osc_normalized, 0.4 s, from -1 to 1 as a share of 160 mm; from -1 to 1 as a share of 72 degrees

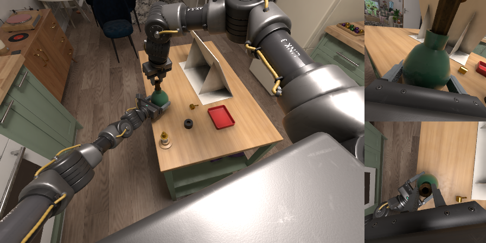R 677 -152 181, 32 6 -95, 17 -99 0, 31. L 683 -159 46, 53 -82 -22, -84 -54 0, 92. Base. Head -24 55. Camera 116 -29 651, 53 -24 -82, -41 -91 0

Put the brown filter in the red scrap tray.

[-0.144, -0.187, 0.210, -0.007, -0.001, -0.065, 1.00, 0.000, 0.000, 0.000, 0.000, 0.000, 0.000, -0.48, 0.000, 0.000, 0.000, 0.000, 0.000]
